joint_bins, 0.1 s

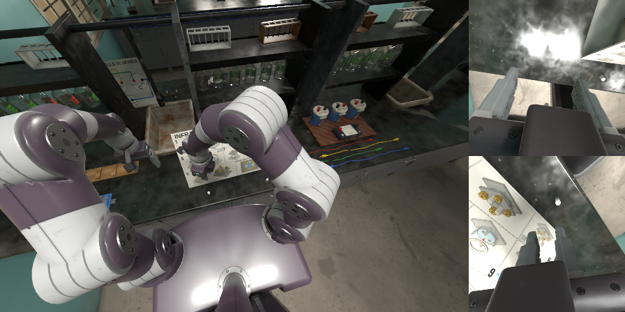R joints -40 9 32 104 0 34 160, 323 30 173, 1 0 -100, -87 49 -1, 24. L joints 10 1 30 103 0 47 -11, 389 250 234, -1 0 -100, -1 -100 0, 75. Torso joints 800. Base. Camera 9 -16 782, 52 -13 -84, -24 -97 0

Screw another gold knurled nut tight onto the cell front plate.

128 128 128 128 128 128 128 65 128 128 128 128 128 128 128 202 128 128 103 128
